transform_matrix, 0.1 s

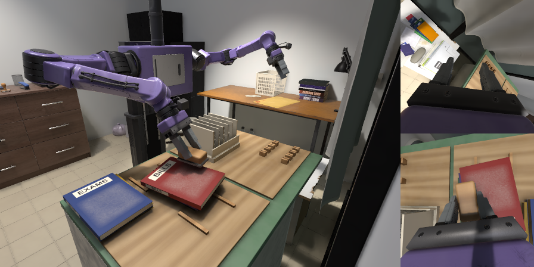R 537 -288 123, 57 15 -81, 16 -98 -8, 43. L 531 428 283, 60 -11 -79, 42 -79 44, 60. Base. Camera 938 -713 433, -60 70 -40, 76 65 0
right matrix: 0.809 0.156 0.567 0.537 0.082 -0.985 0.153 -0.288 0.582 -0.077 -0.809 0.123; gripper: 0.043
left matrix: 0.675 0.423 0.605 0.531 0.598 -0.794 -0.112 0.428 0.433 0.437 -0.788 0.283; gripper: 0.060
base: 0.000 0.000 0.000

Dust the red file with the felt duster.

right matrix: 0.805 0.174 0.566 0.534 0.098 -0.982 0.163 -0.284 0.584 -0.075 -0.808 0.123; gripper: 0.033
left matrix: 0.674 0.423 0.605 0.531 0.598 -0.794 -0.111 0.428 0.433 0.437 -0.788 0.283
base: 0.000 0.000 0.001
